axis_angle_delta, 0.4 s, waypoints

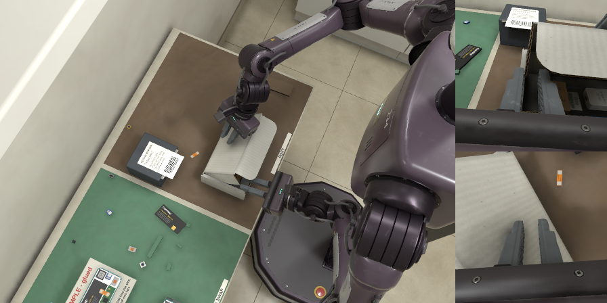R 444 -7 132, 15 32 -94, 91 -42 0, 16. L 341 95 119, 95 1 -30, 2 -100 1, 16. Base. Camera 296 472 1345, 10 -34 -94, -91 -41 5

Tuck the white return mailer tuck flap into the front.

right position: -0.1 0.0 -0.1; rotation: -0.91 -0.02 0.41 0.1; gripper: 1.6
left position: -4.2 -3.0 4.0; rotation: 0.39 0.79 -0.48 23.3
base: 0.0 0.0 0.0
